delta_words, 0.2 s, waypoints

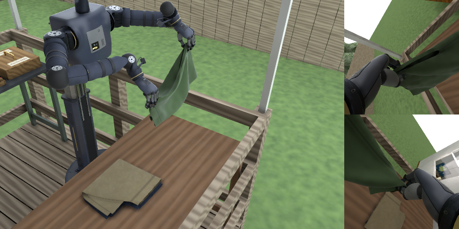R -92 839 1231, -5 99 -10, 91 0 -42, 0, tips 19 53 119, 23 64 127, 4 48 123, -12 49 122, -27 51 109. L 83 700 1551, 10 98 16, -84 0 54, 0, tips 17 -44 122, 22 -59 126, 5 -57 124, -13 -52 122, -28 -54 109. Base. Camera 1224, 1 59 81, 100 -2 0

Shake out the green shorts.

R right 5 down 13 away 7 tipnear 2 tipleft 1t502526482i496468486m501496497r500500500l500500500 L left 1 up 24 near 5 tipaway 2 tipright 2t503466479i497524488m500511495r500500500l500500500 B500500500
